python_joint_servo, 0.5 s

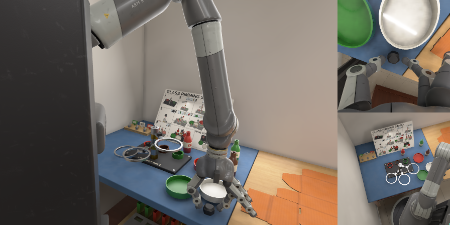R joints 82 48 -15 121 39 19 -27, 16 -424 32, 0 1 -100, -38 -92 0, 43, tips 0 -35 176, 30 125 157, 0 32 178, -30 124 157. Torso joints 882. Base. Camera -484 -129 499, 92 -26 -29, -26 -96 5
arm.servo_j([1.425, 0.838, -0.268, 2.120, 0.687, 0.329, -0.474])
arm.gripper.move(0.043)
arm.move_thumb(0.000, -0.035, 0.176)
arm.move_index(0.030, 0.125, 0.157)
arm.move_middle(0.000, 0.032, 0.178)
arm.move_ring(-0.030, 0.124, 0.157)
torso.move(0.882)
base.move(0.000, 0.000, 0.000)

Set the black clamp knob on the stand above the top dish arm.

arm.servo_j([1.445, 0.858, -0.245, 2.113, 0.705, 0.302, -0.482])
arm.gripper.move(0.017)
arm.move_thumb(0.000, -0.025, 0.176)
arm.move_middle(0.000, 0.023, 0.178)
